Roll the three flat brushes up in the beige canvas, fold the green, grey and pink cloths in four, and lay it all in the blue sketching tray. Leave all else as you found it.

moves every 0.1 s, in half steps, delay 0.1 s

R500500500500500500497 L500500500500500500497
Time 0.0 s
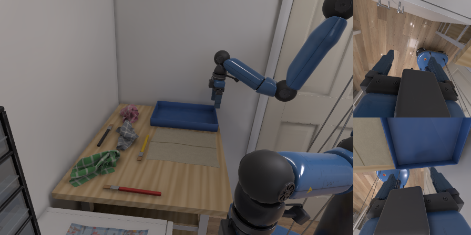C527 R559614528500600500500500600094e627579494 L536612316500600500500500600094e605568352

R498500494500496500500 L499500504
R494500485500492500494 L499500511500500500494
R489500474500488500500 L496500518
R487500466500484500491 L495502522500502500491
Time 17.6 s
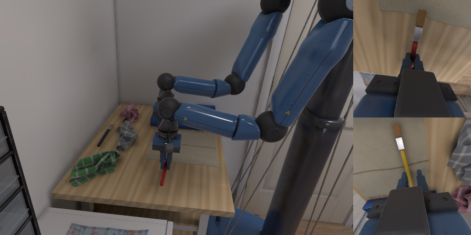C527 R494631482498600501400498510026e572578503 L500635422500600500599500489012e578580407

R464474545501498502500 L501500535
R460476546501498504500 L501500537
R458476546501500504500 L502500539
R456476547501500504500 L504502540
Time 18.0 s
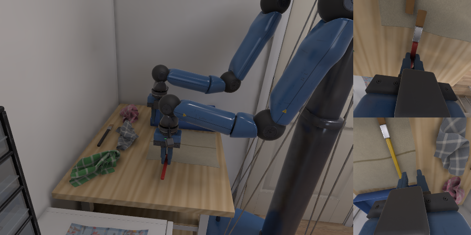C527 R486625492496600500400496509026e567576505 L500635430499600500599501489012e578579409

R455478543502498506500 L505502542
R456480538502498506500 L503500543
R457480532 L503500543
R457482526501500504500 L503502545
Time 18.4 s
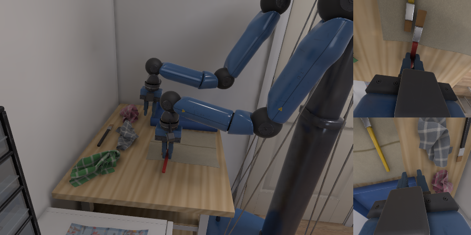C527 R476621501493600501401493508026e560573507 L501635439499600500599501489012e576579412

R455484518500498506500 L506504548
R450486515500498506500 L507502552
R444486515502498506500 L507502560
R440486514502498506500 L509504566
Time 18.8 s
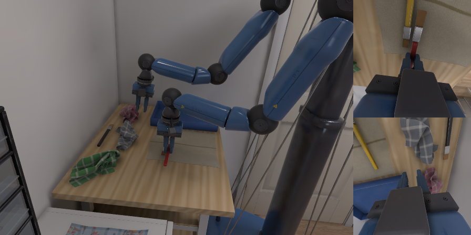C527 R465617505489599501401489507026e552569508 L502636450499600500599501489012e574578415

R439488512502498506500 L511508567
R440488509500498506500 L510508568
R445488510500500506500 L510506563
R453490508502500506500 L510506555
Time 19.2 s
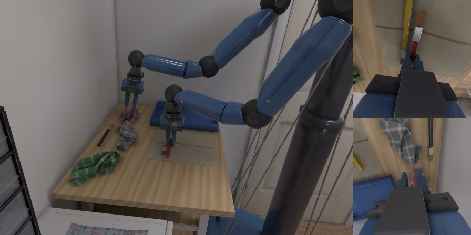C527 R451615507485599501401485505026e541561509 L504638465500600499599500489012e571576421

R466494505 L509508541
R480496501 L506506530
R490496501501500502500 L503506518
L500508508
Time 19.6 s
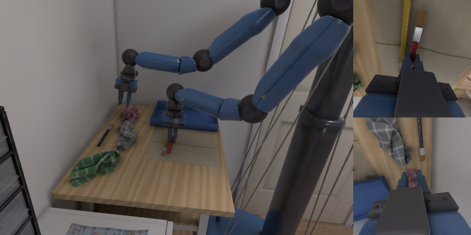C527 R445614508483599501402483505026e535555509 L505640474500600500599500489012e569574426

L501510504
L501510504
L502510506
L501510504
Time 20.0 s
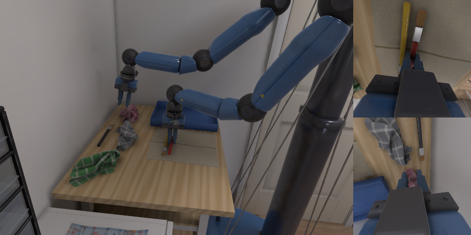C527 R445614508483598502402483505026e535555509 L505642475499600500599501489012e569573427

L501508502
L501506502
L501506502
hold
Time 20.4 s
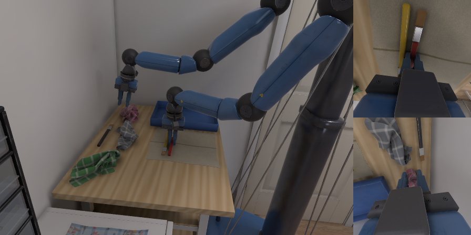C527 R445614508483598502402483505026e535555509 L505644476500600500599500489012e568573428

hold
hold
L502500499500500500510
L502500499500500500505
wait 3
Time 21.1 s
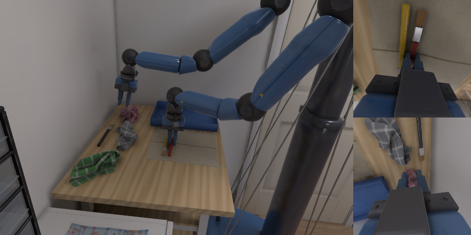C527 R445614508483598502402483505026e535555509 L505644476500600500599500489012e568573428

hold
hold
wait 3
L500492500
L500482500
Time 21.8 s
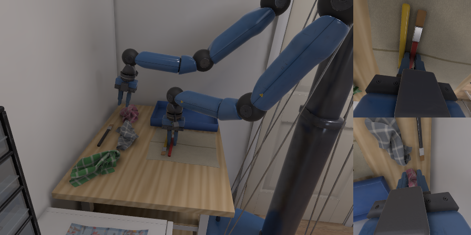C527 R445614508483598502402483505026e535555509 L505644476500600500599500489017e568573428

L500476500
L499474498500500500503
L494472493501500502500
L484472488501500502505
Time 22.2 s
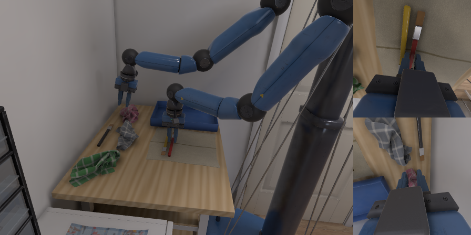C527 R445614508483598501402483505026e535555509 L505640476499600500599501489017e569573427

L471470477499500504500
L458468466500500506504
L449468455500500508500
L441470449501500510500
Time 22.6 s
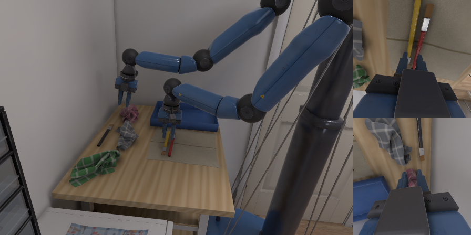C527 R445614508483598501402483505026e535555509 L499633471496600500599504489025e567573425

L438472446501500510500
L436474446499500511505
L439480450499500511500
L442486453501500510500
